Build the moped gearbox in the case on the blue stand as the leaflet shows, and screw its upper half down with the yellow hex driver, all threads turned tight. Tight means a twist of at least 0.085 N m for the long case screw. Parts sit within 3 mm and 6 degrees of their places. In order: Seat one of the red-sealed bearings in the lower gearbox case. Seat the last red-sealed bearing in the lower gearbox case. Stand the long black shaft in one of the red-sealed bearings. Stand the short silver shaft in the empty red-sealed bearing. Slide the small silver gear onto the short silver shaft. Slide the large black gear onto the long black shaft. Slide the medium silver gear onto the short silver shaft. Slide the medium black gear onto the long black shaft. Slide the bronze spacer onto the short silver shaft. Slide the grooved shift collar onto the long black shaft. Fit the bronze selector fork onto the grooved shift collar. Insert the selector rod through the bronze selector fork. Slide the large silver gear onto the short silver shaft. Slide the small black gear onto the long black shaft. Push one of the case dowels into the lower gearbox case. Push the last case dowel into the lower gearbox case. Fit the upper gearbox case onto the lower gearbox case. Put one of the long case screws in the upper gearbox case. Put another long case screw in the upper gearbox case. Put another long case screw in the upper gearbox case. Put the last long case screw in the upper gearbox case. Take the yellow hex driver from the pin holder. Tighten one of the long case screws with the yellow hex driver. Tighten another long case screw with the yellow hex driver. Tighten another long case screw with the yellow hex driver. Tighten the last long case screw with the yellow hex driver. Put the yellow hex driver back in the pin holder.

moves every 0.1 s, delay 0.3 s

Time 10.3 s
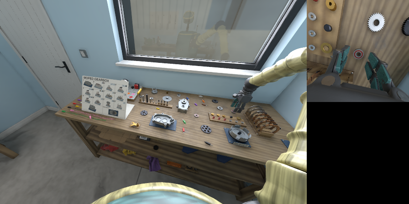C538 R672644407499600499527501596055e627512322

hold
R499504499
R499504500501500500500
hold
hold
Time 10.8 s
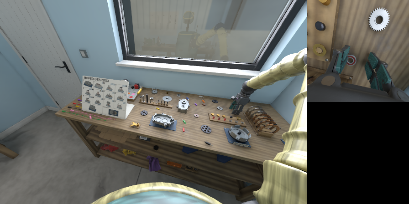C538 R672647408500600499527501596055e627516325

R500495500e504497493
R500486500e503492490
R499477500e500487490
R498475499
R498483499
